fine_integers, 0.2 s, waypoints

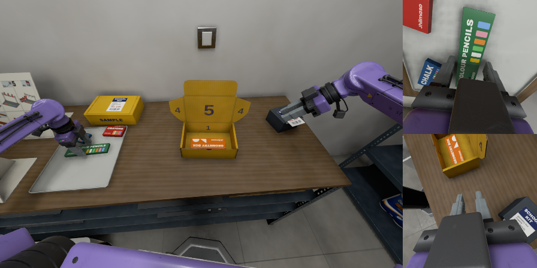R 587 -255 200, 5 65 -75, 100 -9 0, 26. L 453 576 34, -1 0 -100, -97 -25 1, 63. Base. Head 7 49. Camera 128 10 580, 65 8 -76, 12 -99 0
58674,-25539,20015,-18914,-17332,-7031,2601,45304,57636,3404,24781,-19261,-148,6273,0,0,0,1206,8603

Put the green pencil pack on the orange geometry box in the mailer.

58648,-25574,20019,-18911,-17330,-7036,2601,45324,57544,2186,24801,-19270,-106,6273,-7,0,1,1210,8602
